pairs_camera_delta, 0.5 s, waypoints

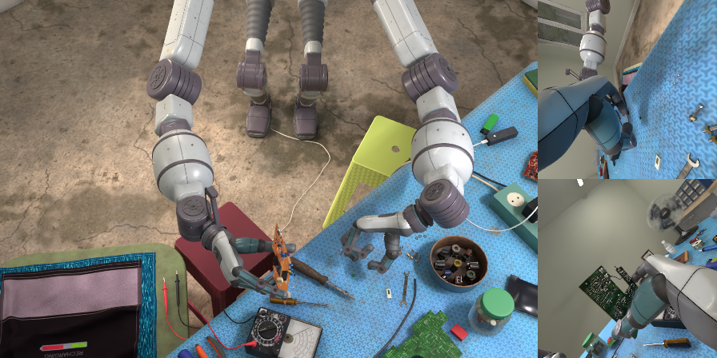R 31 195 1360, 98 18 -5, -16 69 -71, 69, tips 21 -5 154, 21 119 155, 8 49 133. L 214 203 1498, -32 90 29, 87 40 -28, 11, tips 25 -35 133, 26 -79 135, 8 -54 92. Camera 1397, 0 -56 -83

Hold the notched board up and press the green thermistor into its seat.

R: position x=+0 y=+0 z=+0 grip=-15 thumb thumb_x=+1 thumb_y=+33 thumb_z=+2 index index_x=+2 index_y=-34 index_z=+2 middle middle_x=+0 middle_y=+0 middle_z=-1 | L: position x=+0 y=+9 z=+12 rotation rx=+0.0 ry=+0.0 rz=-0.1 grip=+1 thumb thumb_x=+0 thumb_y=+0 thumb_z=+0 index index_x=-1 index_y=-2 index_z=+0 middle middle_x=+0 middle_y=+0 middle_z=+1
